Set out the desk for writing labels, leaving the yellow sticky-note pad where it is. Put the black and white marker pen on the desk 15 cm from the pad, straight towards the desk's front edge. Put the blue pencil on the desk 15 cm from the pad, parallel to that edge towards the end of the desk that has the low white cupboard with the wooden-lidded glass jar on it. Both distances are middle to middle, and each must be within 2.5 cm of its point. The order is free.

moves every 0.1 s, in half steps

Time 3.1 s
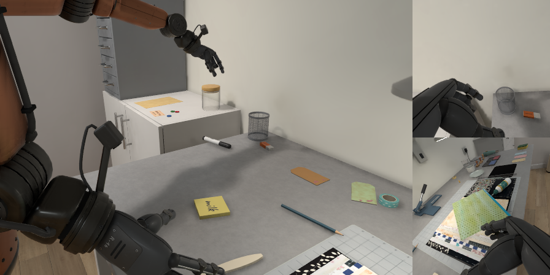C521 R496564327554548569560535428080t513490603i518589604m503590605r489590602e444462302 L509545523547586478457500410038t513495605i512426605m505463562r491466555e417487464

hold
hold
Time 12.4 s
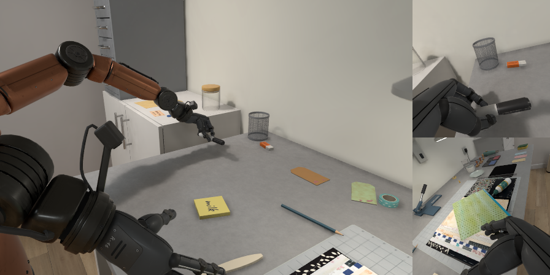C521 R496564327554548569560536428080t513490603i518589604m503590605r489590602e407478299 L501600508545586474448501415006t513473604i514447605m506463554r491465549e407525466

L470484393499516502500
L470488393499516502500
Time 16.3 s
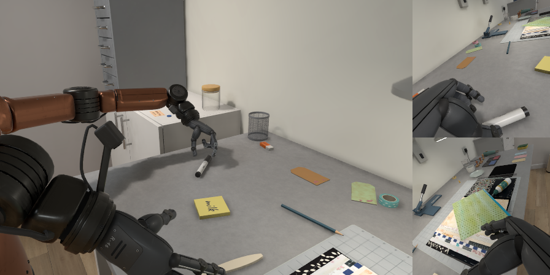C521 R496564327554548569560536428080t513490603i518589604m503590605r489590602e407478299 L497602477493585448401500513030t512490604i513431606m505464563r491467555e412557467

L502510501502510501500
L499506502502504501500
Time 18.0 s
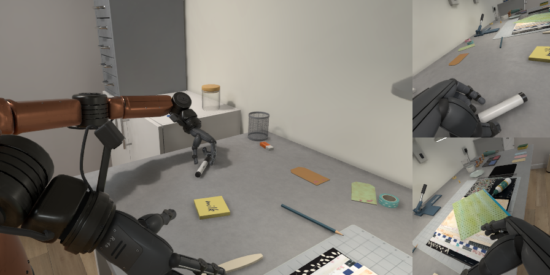C521 R496564327554548569560536429080t513490603i518589604m503590605r489590602e407478299 L496610477490586450402500520023t513486604i512436606m505464562r491466555e417560463

L500510500
L500510500
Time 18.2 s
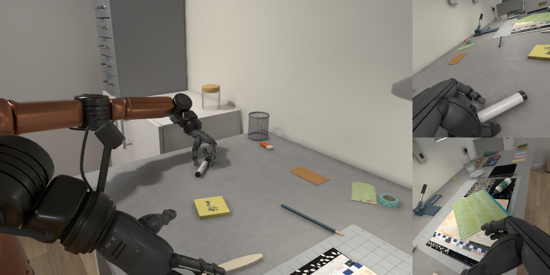C521 R496564327554548569560536429080t513490603i518589604m503590605r489590602e407478299 L496611477489586450402500521023t513486604i512436606m505464562r491466555e419561462

L499510502
L500510500
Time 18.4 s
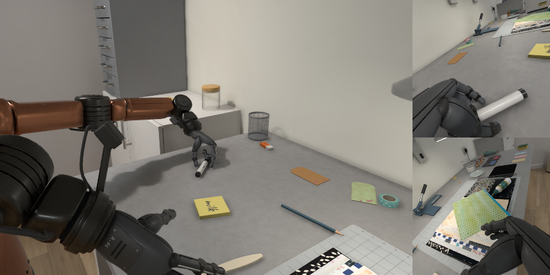C521 R496564327554548569560536429080t513490603i518589604m503590605r489590602e407478299 L496612478490586450402500521023t513486604i512436606m505464562r491466555e420561461

L500498500
Lt499500500
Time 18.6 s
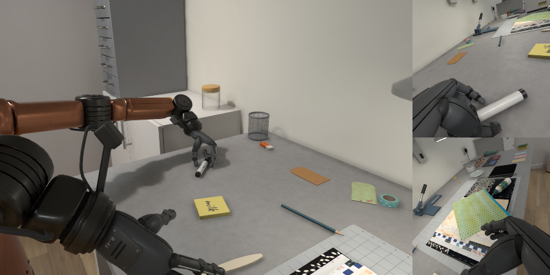C521 R496564327554548569560536429080t513490603i518589604m503590605r489590602e407478299 L496611477489586450402500521023t513486604i512436606m505464562r491466555e420561461

hold
L498500499
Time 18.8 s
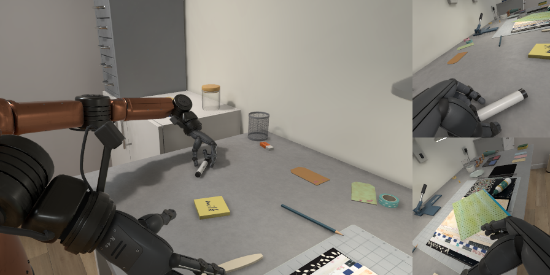C521 R496564327554548569560536428080t513490603i518589604m503590605r489590602e407478299 L496612478489586450402500521023t513486604i512436606m505464562r491466555e420561461

hold
hold
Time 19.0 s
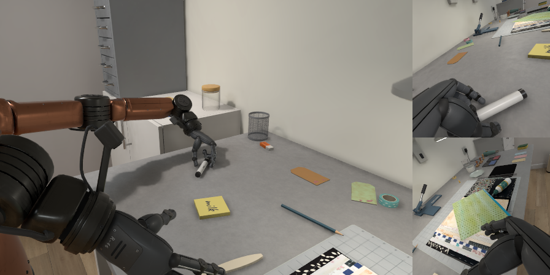C521 R496564327554548569560536429080t513490603i518589604m503590605r489590602e407478299 L496612477489586450402500521023t513486604i512436606m505464562r491466555e419561461

Lt500495500i500506500
hold
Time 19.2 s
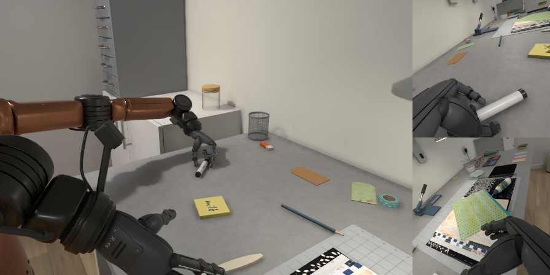C521 R496564327554548569560536429080t513490603i518589604m503590605r489590602e407478299 L496612477489586450402500521020t513484604i512439606m505464562r491466555e419561461

Li500506500
Lt499496500i500506500
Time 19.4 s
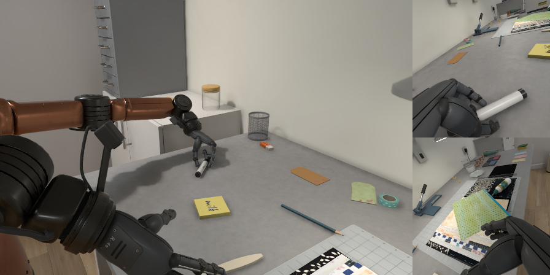C521 R496564327554548569560536429080t513490603i518589604m503590605r489590602e407478299 L496612477489586450402500521016t513482604i513442606m506464562r491466555e419561461

Lt499496500i500506500
Lt499496500i500506500
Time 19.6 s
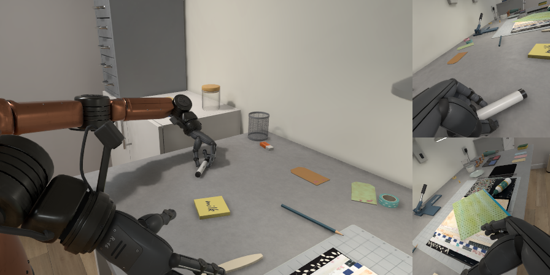C521 R496564327554548569560536429080t513490603i518589604m503590605r489590602e407478299 L496612477489586450402500521012t513479605i513446606m506464562r491466555e419561461

Lt500495500i501507500
Lt500495500i501507500
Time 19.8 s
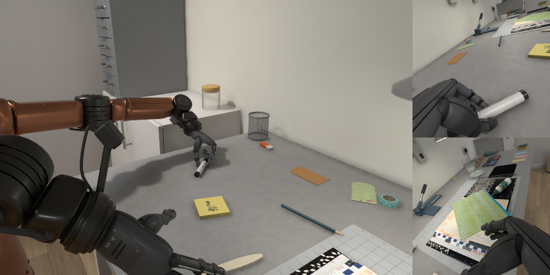C521 R496564327554548569560536429080t513490603i518589604m503590605r489590602e407478299 L496612477489586450402500521008t513477605i513449606m506464562r491466555e419561461

Lt500495500i501507500
Lt500498499i501504498
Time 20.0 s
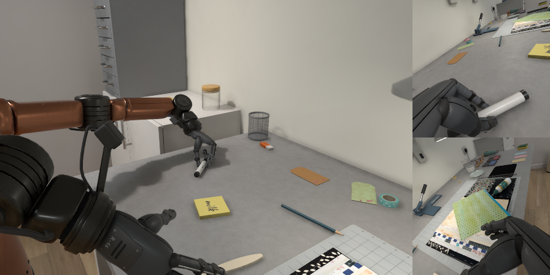C521 R496564327554548569560536429080t513490603i518589604m503590605r489590602e407478299 L496611477490586450402500521007t513476605i513450607m506464562r491466555e419561461

Lt500493498i501508497m500500499r500500499
L500500500t500491497i501509496m500500497r500500497
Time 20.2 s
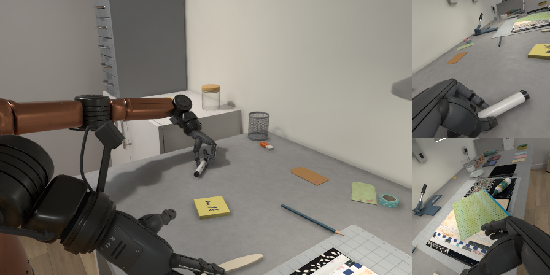C521 R496564327554548569560536429080t513490603i518589604m503590605r489590602e407478299 L496612477489586450402500521006t513477605i513452606m506464562r491466555e419561461

L500498500t500494498i501505498
L500490497m500500497
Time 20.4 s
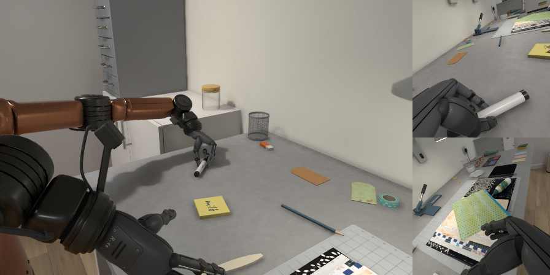C521 R496564327554548569560536429080t513490603i518589604m503590605r489590602e407478299 L496611477489586450402500521006t513477604i513451605m506464560r491466553e419561461

L498480496m500500497r500500498
L493468486500498500500r500500498
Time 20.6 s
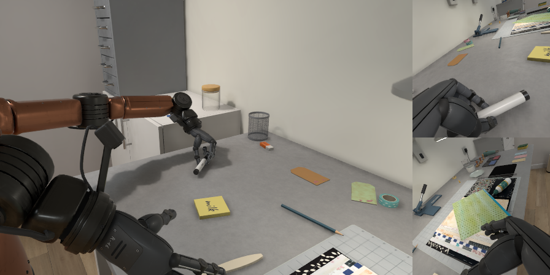C521 R496564327554548569560536429080t513490603i518589604m503590605r489590602e407478299 L496609477490586450402500521006t513477604i514451605m506464558r491466552e418560463

L489460472500496500500
L484460457500490500500
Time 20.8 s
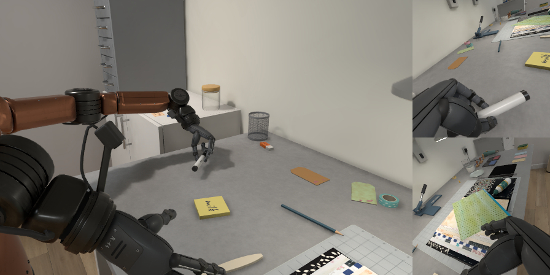C521 R496564327554548569560536429080t513490603i518589604m503590605r489590602e407478299 L495604473491586450402500518006t513477604i514451605m506464557r491466551e411558467

L480466443499484502500
L475472431499480502500t501493499i501507498m500499499r500499499e415468532
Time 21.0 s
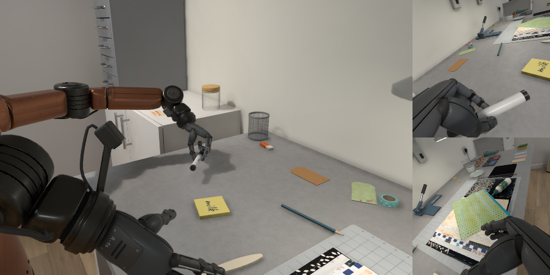C521 R496564327554548569560536429080t513490603i518589604m503590605r489590602e407478298 L493601467494586449401500511006t513477604i514451605m506464557r491466551e402554471

L471478417500476500500t501492498i501508497m500500498e420462526
L468482407500474500500t501491498i501509497m500500498r500499498e428444517
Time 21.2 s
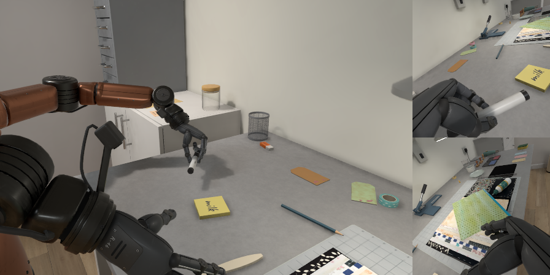C521 R496564327554548569560536429080t513490603i518589604m503590605r489590602e407478298 L490599458499586450400500502006t513476604i514452605m506463556r491465550e393550474

L468486402500474500500t501489497i501510496m500500498r500499498e448426508
L468494405499474502500t502488497i502511496m500500498
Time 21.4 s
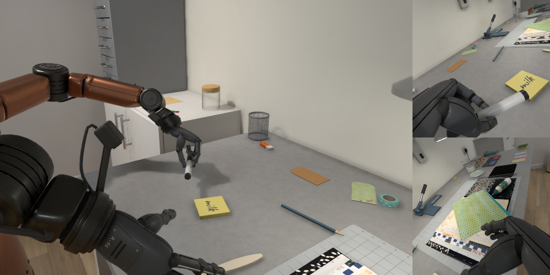C521 R496564327554548569560536428080t513490603i518589604m503590605r489590602e407478298 L487597447504587450400500492006t513476604i513452605m506463555r491464548e387542475

L472498413497478500500m500499498r500499498
L475502421498480499500
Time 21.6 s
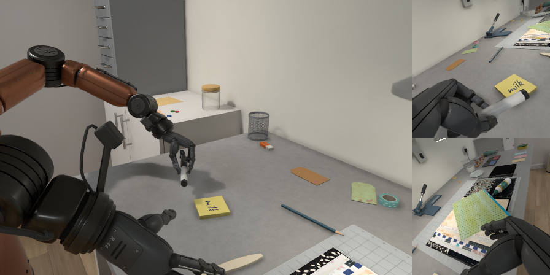C521 R496564327554548569560536428080t513490603i518589604m503590605r489590602e407478299 L484597438508586450401500484006t513476604i514452605m506463554r491464547e386531474

L480506431499484502500t501492498i501507498
L484504447499488502500t500495499i500504499r500501501e580362413
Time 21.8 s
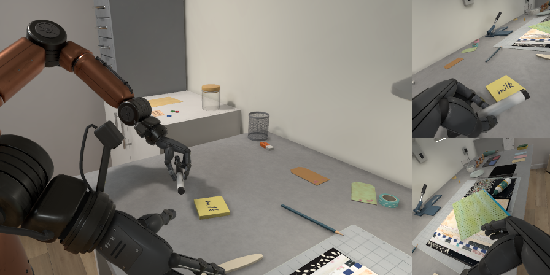C521 R496564327554548569560536428080t513490603i518589604m503590605r489590602e407478299 L482598431510586450402499479007t514476604i514451606m506462553r491464547e392515467

L489500464498488499500m500501501r500501502e575390406
L489496472498486499500i500506498m500501502e555426423
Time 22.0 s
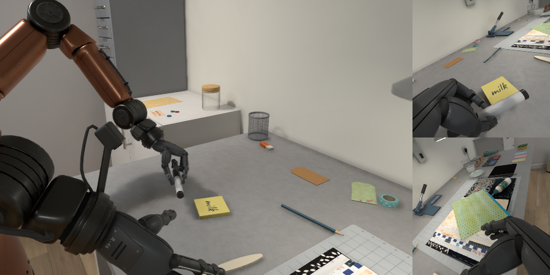C521 R496564327554548569560536429080t513490603i518589604m503590605r489590602e407478299 L481598427513586450403500475007t513476604i513451606m506463554r491465548e401502457

L488498471500488500500
L486504461500488500500
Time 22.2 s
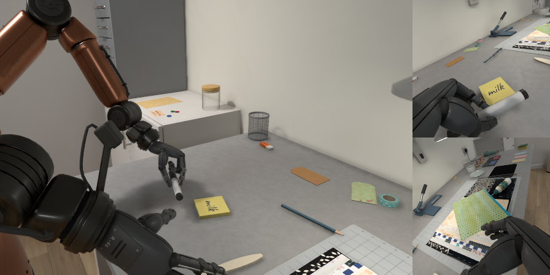C521 R496564327554548569560536429080t513490603i518589604m503590605r489590602e407478299 L480598425515586450404500472007t513476604i513451605m506463555r491465549e405497451

L479512438500482500500
L474516420500476500500
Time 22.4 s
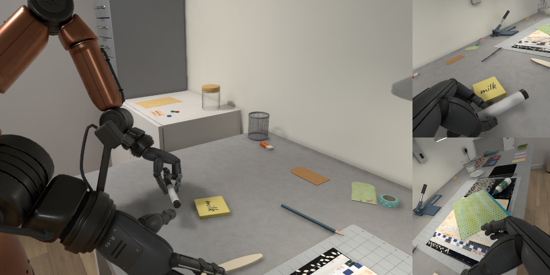C521 R496564327554548569560536428080t513490603i518589604m503590605r489590602e407478299 L477599416519585452407500464007t513477604i513451605m506463555r491465549e410494445

L471522417502474501500
L471530426502478501500
